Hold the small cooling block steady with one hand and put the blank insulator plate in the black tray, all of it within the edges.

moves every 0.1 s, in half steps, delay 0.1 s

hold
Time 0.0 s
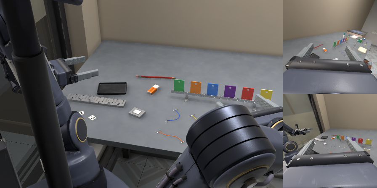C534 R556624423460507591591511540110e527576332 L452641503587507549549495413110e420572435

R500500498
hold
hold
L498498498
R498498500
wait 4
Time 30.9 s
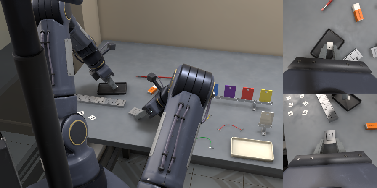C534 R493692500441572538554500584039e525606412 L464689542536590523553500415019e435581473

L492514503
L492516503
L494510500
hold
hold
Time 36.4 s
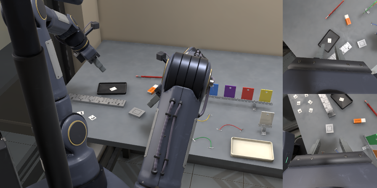C534 R506671491452582532554500584064e521592401 L455665538542587527553500415034e423574454

hold
hold
hold
hold
hold
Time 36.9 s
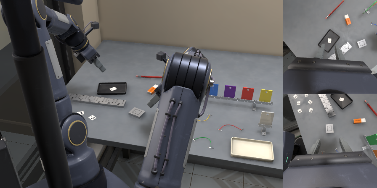C534 R506671491452582532554500584064e521592401 L455665538542587527553500415034e423574454

hold
hold
hold
hold
hold
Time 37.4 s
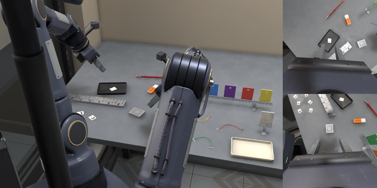C534 R506671491452582532554500584064e521592401 L455665538542587527553500415034e423574454

done
